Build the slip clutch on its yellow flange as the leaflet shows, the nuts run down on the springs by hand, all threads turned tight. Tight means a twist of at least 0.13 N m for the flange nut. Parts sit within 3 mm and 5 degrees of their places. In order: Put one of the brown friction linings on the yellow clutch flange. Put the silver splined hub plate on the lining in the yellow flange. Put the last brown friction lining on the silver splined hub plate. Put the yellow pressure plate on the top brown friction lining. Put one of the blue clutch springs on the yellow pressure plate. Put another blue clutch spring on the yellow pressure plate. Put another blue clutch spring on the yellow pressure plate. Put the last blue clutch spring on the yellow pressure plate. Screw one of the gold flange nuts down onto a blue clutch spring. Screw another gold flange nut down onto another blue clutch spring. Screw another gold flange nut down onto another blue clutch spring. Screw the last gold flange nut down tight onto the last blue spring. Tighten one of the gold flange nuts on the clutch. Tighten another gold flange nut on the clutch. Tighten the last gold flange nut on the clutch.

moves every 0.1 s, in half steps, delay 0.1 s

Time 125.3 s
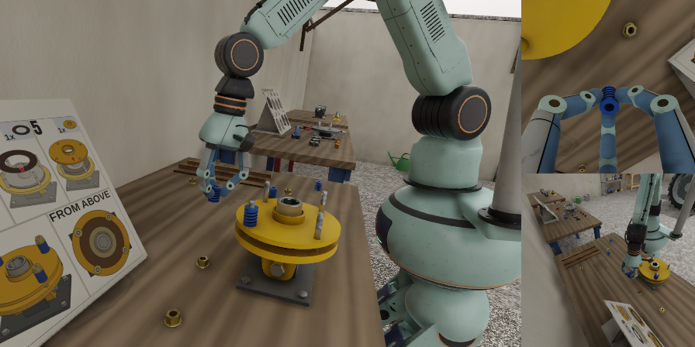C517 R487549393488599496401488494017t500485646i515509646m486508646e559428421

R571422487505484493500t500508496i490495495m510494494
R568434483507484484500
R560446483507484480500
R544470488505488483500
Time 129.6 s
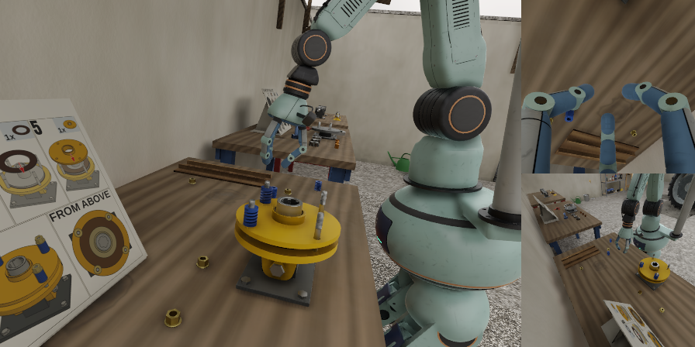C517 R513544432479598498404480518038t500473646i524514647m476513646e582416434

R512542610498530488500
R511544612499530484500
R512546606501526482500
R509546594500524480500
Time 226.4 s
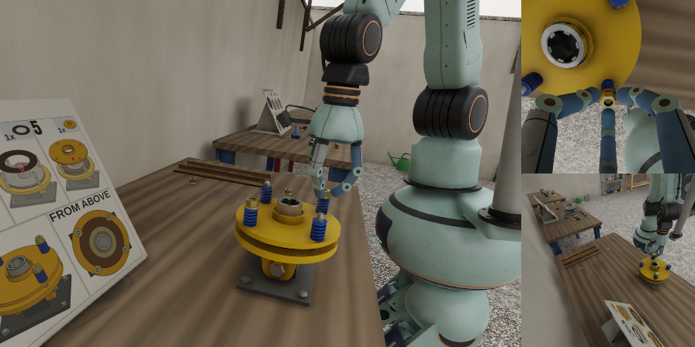C517 R534544382500600500559500581023t500481647i517510646m483510646e580417421

R500500500500408500500t500499500i501500501
R500500500500390500500
R500500500500386500500
R500500500500384500500m499501501
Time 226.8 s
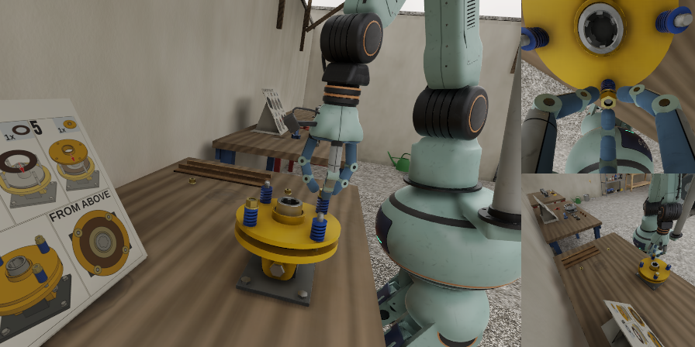C517 R534544382500600500486500599024t500480647i518510647m483510646e580417421

R500500500500384498500
R500500500500386498500
R500502500500388500500
R500500500500386500500
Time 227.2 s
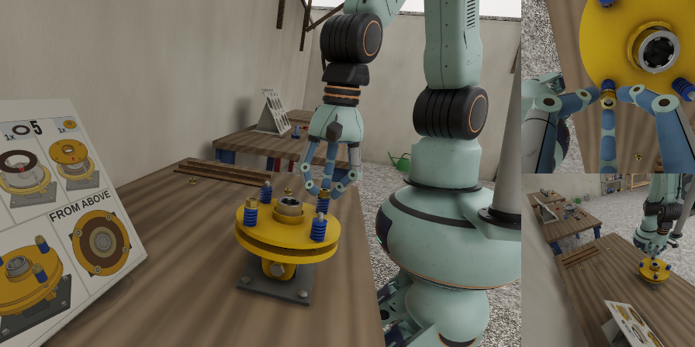C517 R534544382500600500415500553025t500480647i518510647m482511647e580417421

R500500500500386498500
R500500500500386498500
R500500500500386498500
R500500500500384500500
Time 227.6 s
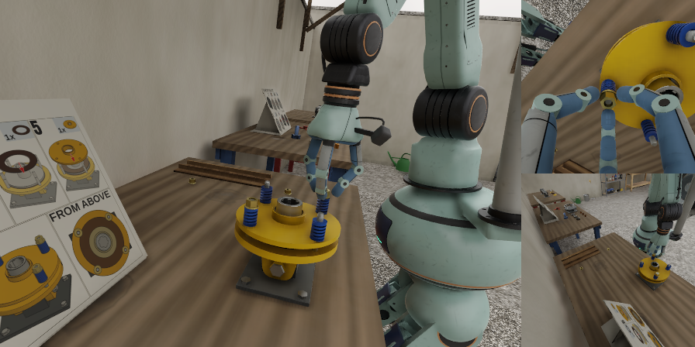C517 R534544382500600500409500459025t500480647i518510647m482511647e579417421

R500500500498386500500
R500500500500384498500
R500500500500386498500
R500500500500386500500
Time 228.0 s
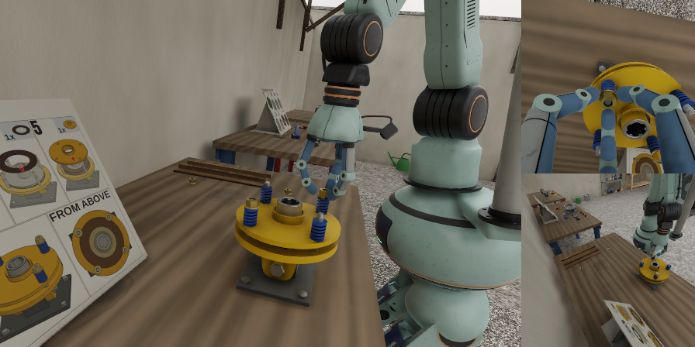C517 R534544382500600500462500407025t500480647i518510647m482511647e579417421

R500500500500384500500
R500500500500386498500
R500500500500386498500
R500500500500384500500
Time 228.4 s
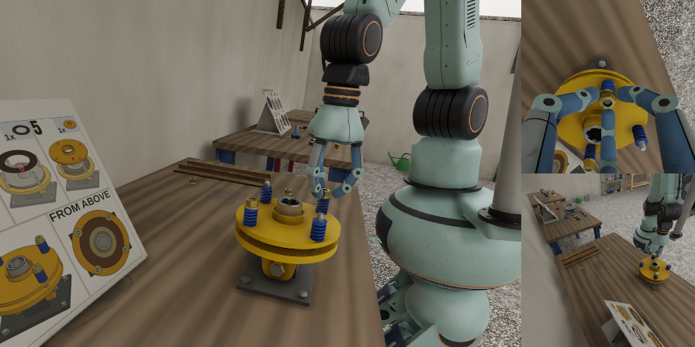C517 R534544382500600500548500412025t500480647i518510647m482511647e579417421

R500500500498386500500
R500500500500386500500
R500500500500392500500
R500500500500434500500
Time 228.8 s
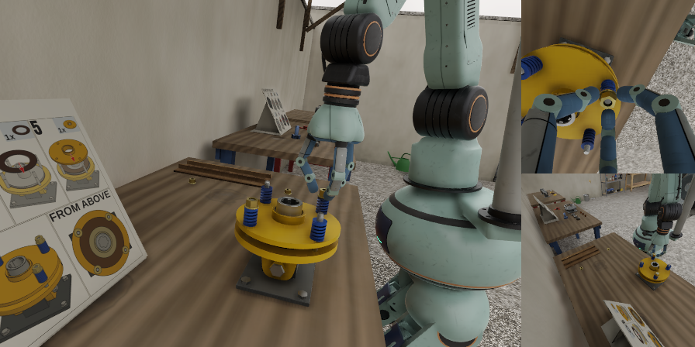C517 R534544382500600500597500478025t500480647i518510647m482511647e580417421

hold
hold
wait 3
R500502500
hold
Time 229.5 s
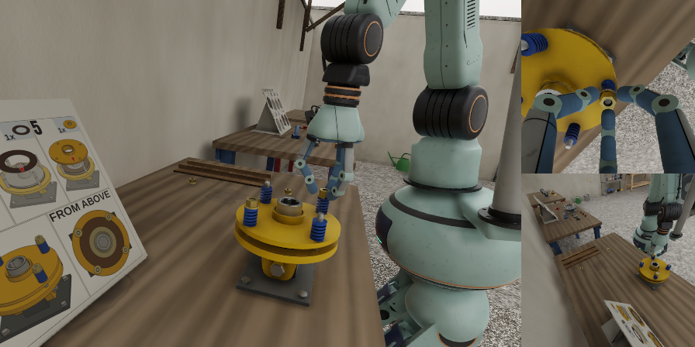C517 R534544382500600500599500487025t500480647i518510647m482511647e580417421

hold
hold
Rt500505500i495497500m505497500
hold
Rt500505500i495497500m505497500
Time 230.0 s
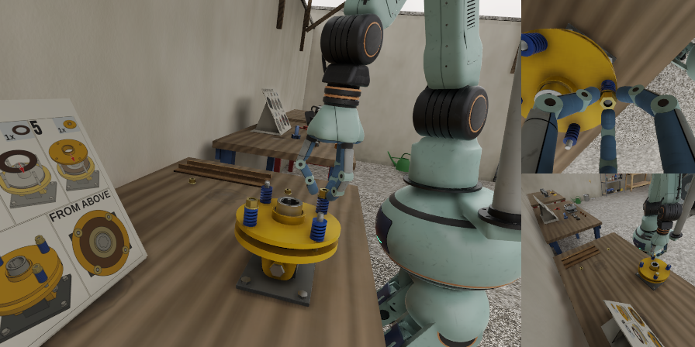C517 R534544382500600500599500487018t500483647i515508647m485509647e579417421

Rt500505500i495497500m505497500
Rt500501500i498499499m502499499
Rt500513493i483490489m517490489
Rt500524484i470483475m530482475
Rt500531477i463479464m537479464
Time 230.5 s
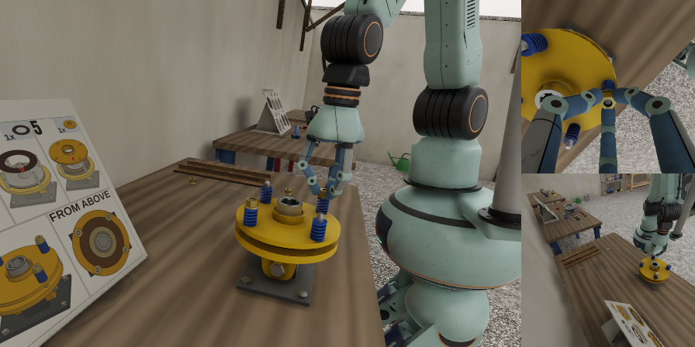C517 R534544382500600500599500487011t500486646i512507646m489507646e579417421

R500498500500524500500m536479465
R502498500500570500500
R502498500500602500500t500529479i463479464m536478465
R502498500500610500500
